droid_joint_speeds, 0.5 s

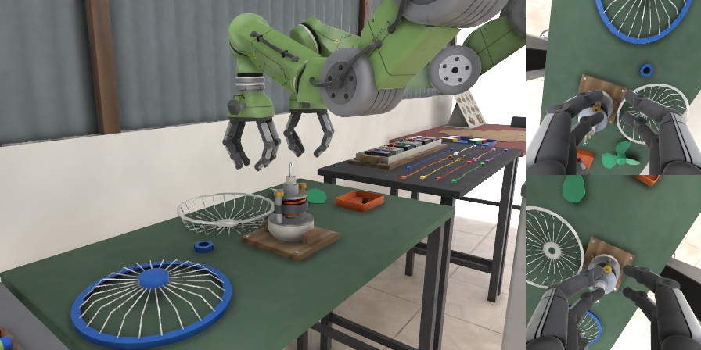R joints -25 -29 69 71 123 144 -57, 403 -53 976, 0 -1 -100, -91 -42 0, 27, tips 18 -22 146, 18 22 146, -18 22 146, -18 -22 147. L joints -13 -22 58 77 121 148 -29, 434 114 970, 0 -1 -100, 95 30 0, 28, tips 19 22 146, 18 -22 146, -18 -22 147, -18 22 147. Torso joints 821. Base. Camera -145 733 1143, 65 -73 -23, -75 -66 -1

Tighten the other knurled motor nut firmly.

[-0.45, 0.46, -0.27, -0.27, 0.13, -0.18, 0.05, 0.78, 0.000, 0.000, 0.000, 0.000, 0.000, 0.000, 0.000, 0.000, 0.000, 0.000, 0.000, 0.000, 0.57, -0.06, 0.06, -0.12, 0.20, -0.26, -0.92, 0.78, 0.000, 0.000, 0.000, 0.000, 0.000, 0.000, 0.000, 0.000, 0.000, 0.000, 0.000, 0.000, 0.000, 0.000, 0.000, 0.000]
